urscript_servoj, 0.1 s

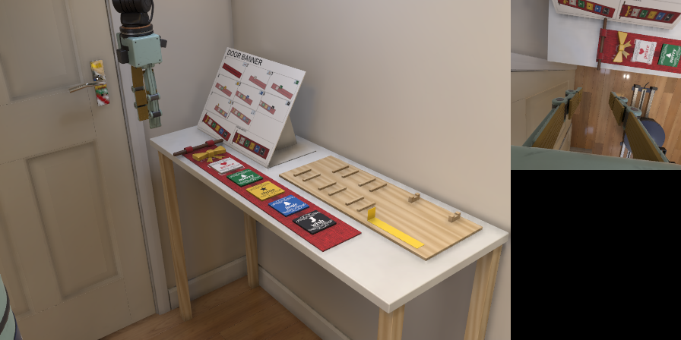R joints -46 56 77 0 47 47, 680 676 159, 0 0 -100, -1 -100 0, 70. Torso joints 231. Base. Camera 103 -730 699, 50 74 -44, 82 -57 -4
servoj([-0.8046, 0.9756, 1.3482, 0.0030, 0.8163, 0.8130])
rq_move(153)
set_torso([0.231])
set_base([0.000, 0.000, 0.0000])

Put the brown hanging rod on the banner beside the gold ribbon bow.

halt
